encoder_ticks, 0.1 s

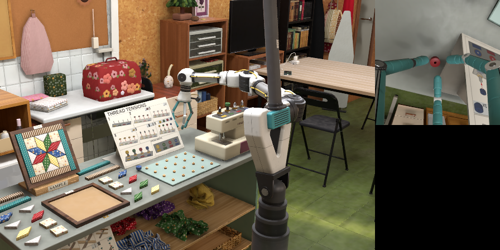R joints 106 28 -100 57 105 -84 -54, 782 -238 859, 1 13 -99, 13 98 13, 37, tips 0 -25 199, 22 12 199, -21 13 199. Torso joints 239. Base. Camera -963 1561 1717, 65 -69 -32, -72 -69 1
3251,2367,910,2701,3241,1092,1429,37,0,-25,199,22,12,199,-21,13,199,239,0,0,2048

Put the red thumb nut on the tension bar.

3215,2322,929,2614,3223,1101,1252,37,0,-24,199,22,12,199,-21,13,199,239,0,0,2048
